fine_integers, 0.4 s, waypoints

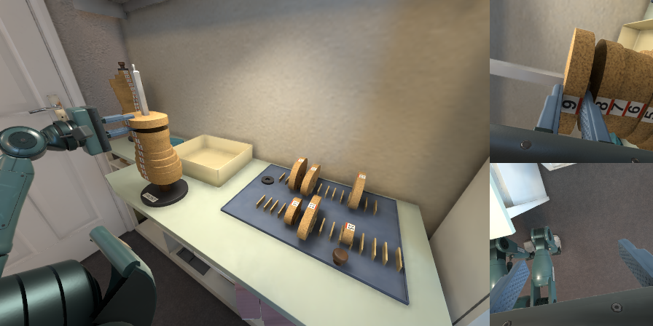R 300 -358 222, 0 0 -100, 0 -100 0, 110. L 341 610 287, 100 0 -1, -1 0 -100, 21. Base. Head 34 28. Camera 105 52 426, 73 50 -47, 56 -83 0
30037,-35801,22179,31402,-12,-6,11000,34086,60985,28664,-12185,12129,-12011,2110,0,0,0,5960,4903

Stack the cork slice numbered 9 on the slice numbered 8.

30046,-35828,22171,31404,-11,-9,11000,33895,60800,28718,-12144,12193,-12075,3610,-1,2,0,5988,4903
